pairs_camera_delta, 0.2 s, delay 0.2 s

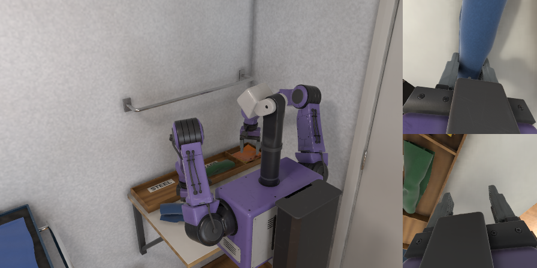R 241 81 1704, 3 89 45, 97 9 -24, 66. L -54 320 1467, 3 89 45, 9 -45 89, 39. Base. Camera 1001, -3 -89 -45

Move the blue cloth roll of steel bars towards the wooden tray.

R: position x=+0 y=+0 z=+0 | L: position x=-4 y=-27 z=+22 rotation rx=-0.7 ry=-15.3 rz=-7.7 grip=-10 | base forward=+0 left=+0 turn_left=+0.0
